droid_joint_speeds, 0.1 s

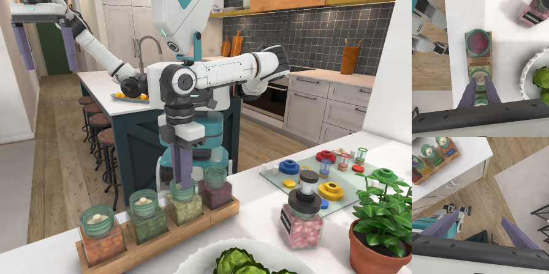R joints -5 136 34 80 -43 115 -161, 344 -375 408, 0 0 -100, 0 -100 0, 128. L joints 115 10 -110 68 -61 86 8, 532 53 148, 0 -1 -100, 70 72 -1, 25. Torso joints 391. Base. Camera 1063 168 500, -92 -9 -39, -10 99 0

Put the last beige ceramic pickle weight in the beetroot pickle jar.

[0.00, 0.00, 0.00, 0.00, 0.00, 0.00, 0.00, 0.00, 0.24, -0.10, 0.16, -0.36, 0.15, 0.42, -0.15, 0.81, -0.001, 0.000, 0.000, 0.00]
